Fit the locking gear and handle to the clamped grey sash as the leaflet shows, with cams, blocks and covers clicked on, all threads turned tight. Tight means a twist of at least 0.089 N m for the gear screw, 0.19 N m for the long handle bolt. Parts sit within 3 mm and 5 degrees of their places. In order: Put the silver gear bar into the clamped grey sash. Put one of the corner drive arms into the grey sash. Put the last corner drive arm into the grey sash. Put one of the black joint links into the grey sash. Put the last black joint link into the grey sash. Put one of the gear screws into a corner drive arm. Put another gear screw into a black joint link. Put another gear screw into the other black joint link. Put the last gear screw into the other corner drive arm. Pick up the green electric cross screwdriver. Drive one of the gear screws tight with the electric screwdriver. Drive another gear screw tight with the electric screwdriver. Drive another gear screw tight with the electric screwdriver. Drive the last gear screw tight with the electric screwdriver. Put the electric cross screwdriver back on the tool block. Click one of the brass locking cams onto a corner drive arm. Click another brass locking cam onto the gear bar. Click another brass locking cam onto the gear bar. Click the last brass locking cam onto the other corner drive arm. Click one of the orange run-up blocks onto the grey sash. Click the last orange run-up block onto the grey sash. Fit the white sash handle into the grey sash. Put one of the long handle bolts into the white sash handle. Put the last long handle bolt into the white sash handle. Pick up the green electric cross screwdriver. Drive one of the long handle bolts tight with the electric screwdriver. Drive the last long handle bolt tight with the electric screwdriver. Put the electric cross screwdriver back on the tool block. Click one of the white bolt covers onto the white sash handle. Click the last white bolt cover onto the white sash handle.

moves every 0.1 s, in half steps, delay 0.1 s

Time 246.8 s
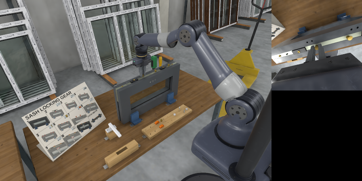C534 R502648505500600500580500560013e558564445

R502514499
R502516499
R503520501
R503526501
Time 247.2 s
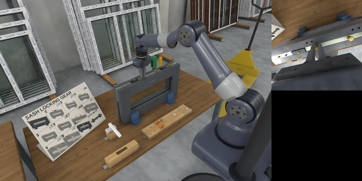C534 R502650505500600501580500560013e557564445

R503532501
R503534501
hold
hold
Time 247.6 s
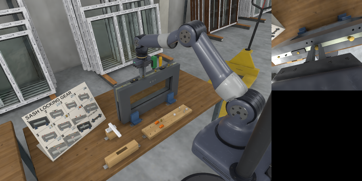C534 R502650505499600501580500560014e557564445

hold
R503518501
R503506501
R503500501
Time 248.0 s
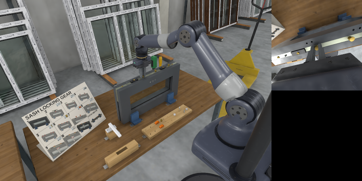C534 R502650505500600500580500560013e557564445

R503494501
hold
R503492501
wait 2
R503496501
R503498501500500500510
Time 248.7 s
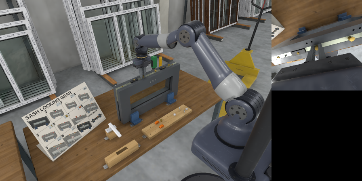C534 R502650505500600500580500560013e557564445

R503498501500500500508
hold
R503498497
hold
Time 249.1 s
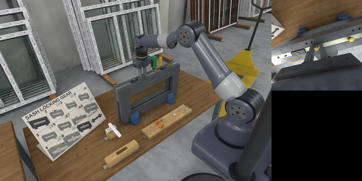C534 R502650505500600500580500560021e557564445

hold
hold
R502478499
R505458496500496500500
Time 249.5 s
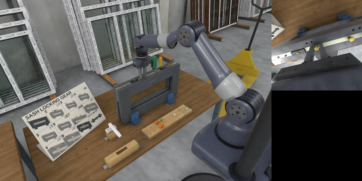C534 R502649505500600500580500560021e558564445

R516462481501486502500
R531480462500478500500
R548494441500472500500
R559508426500468500503
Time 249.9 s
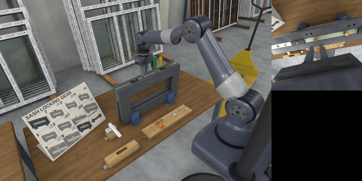C534 R508644497500600500570500572021e563555438

R560528423500468500500
R554550430500470500500
R546568442500470500500
R537580451498468501500
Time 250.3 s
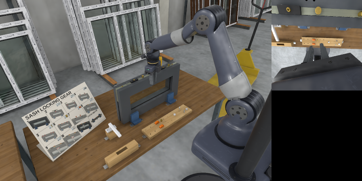C534 R520654482500600501551499586024e569547431

R531592462497468499500
R526598473500468500500
R521598481500468500500
R520600484500468500500
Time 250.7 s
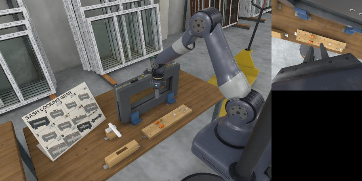C534 R526675475500600500528500596024e564552435

R519600488500468500500
R520602490500468500500
R518598491501466502500
R516594492501468502500
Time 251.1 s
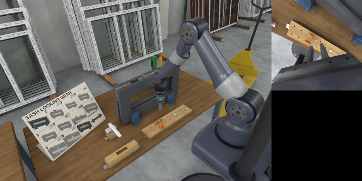C534 R529699473500600500502500600024e557564444

R511574496500474500500
R506552498500482500500
R504528499500490500500
hold
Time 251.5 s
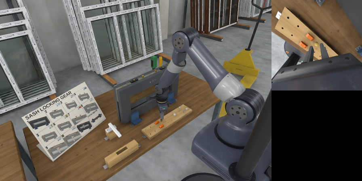C534 R531711472500600500488500599024e552573450

hold
hold
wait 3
R499508498
R499518498501502502500
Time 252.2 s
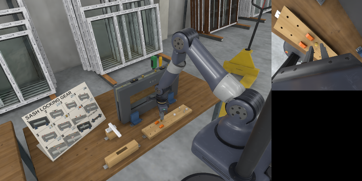C534 R531712472500600500488500599024e552574450

R501522497
R502518499
R502516499
R502512499
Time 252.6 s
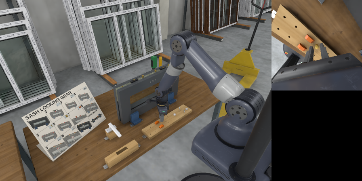C534 R531717472500600500488500599024e551577451

R502506499
R502502499
hold
R502500499500500500476
hold
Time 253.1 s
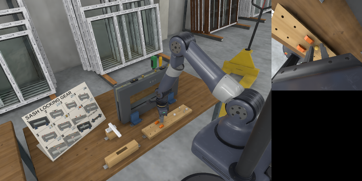C534 R531718472500600500488500599024e550578452

hold
hold
hold
hold
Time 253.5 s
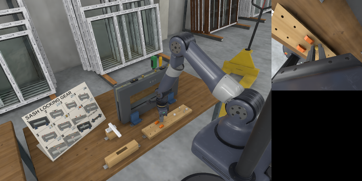C534 R531718472500600500488500599013e550578452

R500468500500502500500
R497436499500508500500
R490414502500520500500
R482404503500530500500
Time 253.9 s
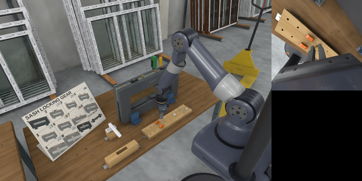C534 R529706472499600500496500600013e554569447

R474398504499532498500
R469400503499532498500
R467398502500532500500
R466400500500530500500
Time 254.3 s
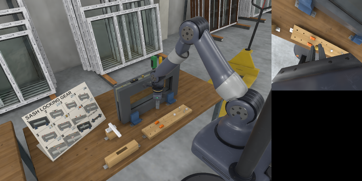C534 R522683473500600500521500598013e560557437

R465402498500528500500
R461402500500528500500
R456402502500528500500
R451410506500528500500
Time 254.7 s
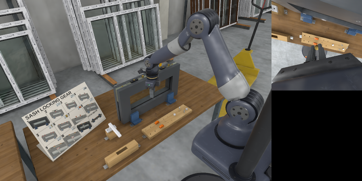C534 R513662473500600500542500591013e563550429

R439418513500530500500
R428432519500528500500
R418448527500528500500
R410464535501530502500
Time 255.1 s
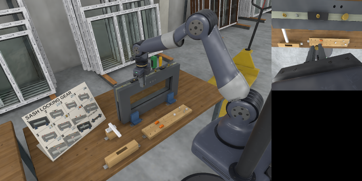C534 R497646477501600500561499579013e559553430

R407484538501530502500
R414498538501530502500
R438506528501526502500
R468508517501518502500
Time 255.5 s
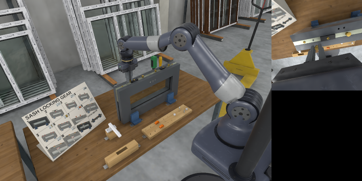C534 R479645485501600500577500564013e546567436

R490504506501510502500
hold
hold
hold
hold
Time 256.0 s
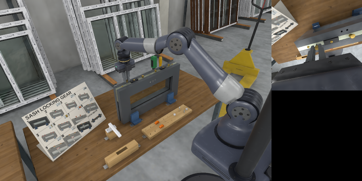C534 R478646486500600500580500560013e545568437

hold
R503496501
hold
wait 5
R504502499
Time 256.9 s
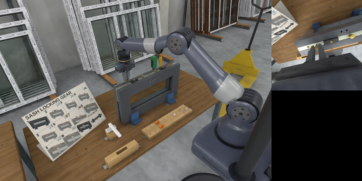C534 R478646486500600500580500560013e545569437

R503506497
R503506497
R504504499
R502504499
